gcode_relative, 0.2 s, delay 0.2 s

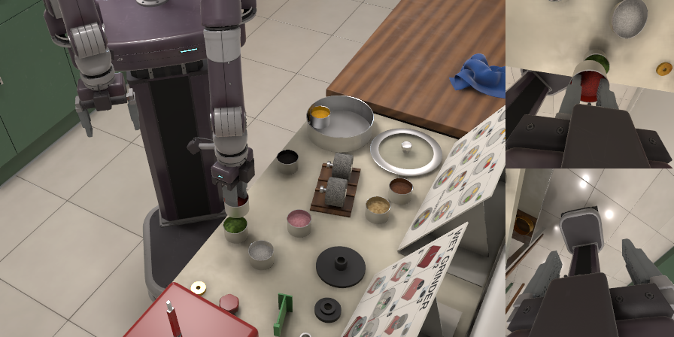R 327 -124 256, 0 0 -100, 0 -100 0, 94. L 475 123 118, 1 -1 -100, 75 -66 1, 27. Camera 1374 62 1070, -72 8 -69, 17 98 -5

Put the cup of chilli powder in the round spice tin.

T2 G91 G1 X-33.8 Y32.1 Z-0.8 A0.0 B0.0 C0.0 S28.6
